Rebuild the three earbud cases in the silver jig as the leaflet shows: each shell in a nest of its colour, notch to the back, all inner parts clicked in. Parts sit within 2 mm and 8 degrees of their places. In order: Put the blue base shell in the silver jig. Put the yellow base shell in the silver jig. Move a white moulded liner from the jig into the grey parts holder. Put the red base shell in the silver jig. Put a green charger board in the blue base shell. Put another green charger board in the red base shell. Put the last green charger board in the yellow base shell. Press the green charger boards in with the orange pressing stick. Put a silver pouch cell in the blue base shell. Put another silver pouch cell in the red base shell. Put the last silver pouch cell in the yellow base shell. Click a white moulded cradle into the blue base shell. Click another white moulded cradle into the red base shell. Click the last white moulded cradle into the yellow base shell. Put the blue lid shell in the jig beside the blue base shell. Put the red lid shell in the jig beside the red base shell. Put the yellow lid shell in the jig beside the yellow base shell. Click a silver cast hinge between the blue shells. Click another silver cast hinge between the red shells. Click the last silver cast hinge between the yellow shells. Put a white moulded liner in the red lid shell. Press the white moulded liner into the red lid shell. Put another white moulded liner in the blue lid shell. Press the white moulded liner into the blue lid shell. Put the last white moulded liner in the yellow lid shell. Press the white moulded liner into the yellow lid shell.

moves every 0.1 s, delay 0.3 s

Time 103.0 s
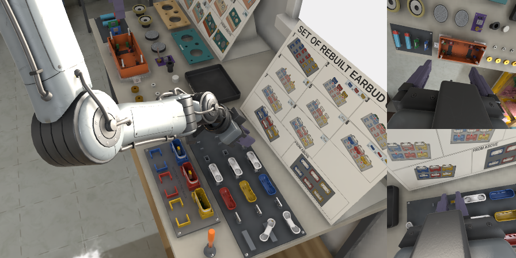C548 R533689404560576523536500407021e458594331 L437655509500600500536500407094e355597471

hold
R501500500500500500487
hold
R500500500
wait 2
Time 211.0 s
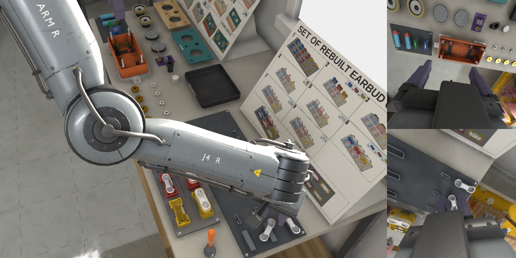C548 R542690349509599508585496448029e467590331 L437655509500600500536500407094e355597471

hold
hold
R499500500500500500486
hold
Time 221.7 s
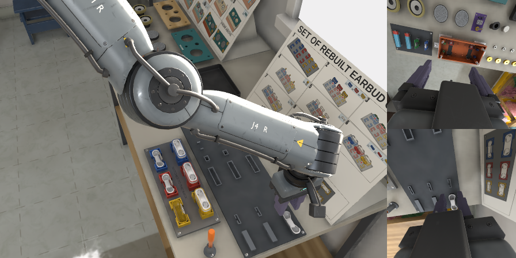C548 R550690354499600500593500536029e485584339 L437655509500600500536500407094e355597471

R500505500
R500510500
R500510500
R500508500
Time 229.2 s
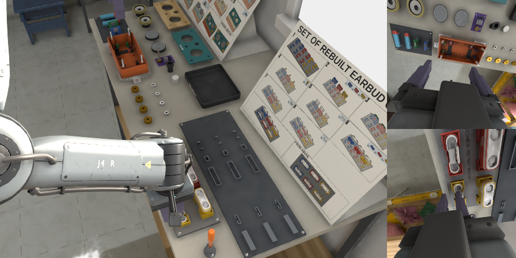C548 R484694352501600501593499536023e438579308 L437655509500600500536500407094e355597471

R500476500e497491492
R499470501
R498466505500500500537
R499464508
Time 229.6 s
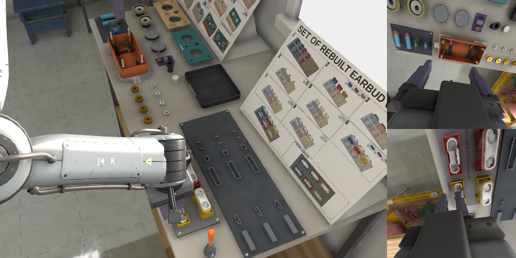C548 R484691353500600500593500536023e438578307 L437655509500600500536500407094e355597471

R498465510
R498472510
R498482507
R499491504
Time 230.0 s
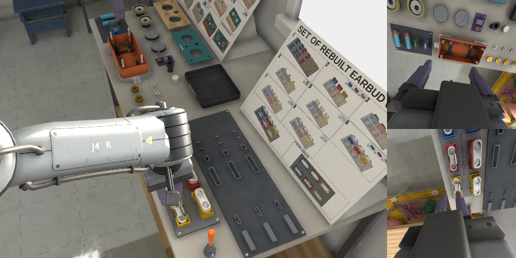C548 R483676354501600500593499536024e438572302 L437655509500600500536500407094e355597471

hold
hold
hold
hold
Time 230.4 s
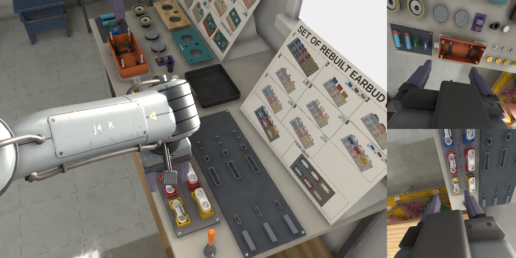C548 R482667358501600500593500536060e439570301 L437655509500600500536500407094e355597471

hold
hold
hold
hold
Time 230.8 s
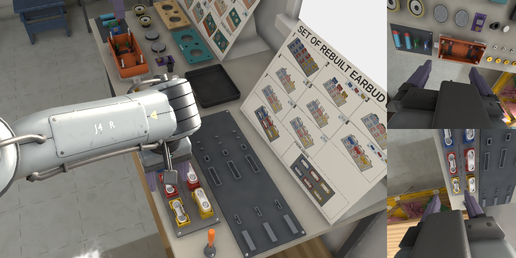C548 R483667358500600500593500536060e440570301 L437655509500600500536500407094e355597471

hold
hold
hold
hold
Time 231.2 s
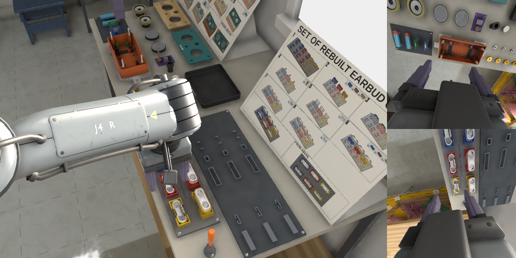C548 R483667358500600500593500536060e440570301 L437655509500600500536500407094e355597471

hold
hold
hold
hold
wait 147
done
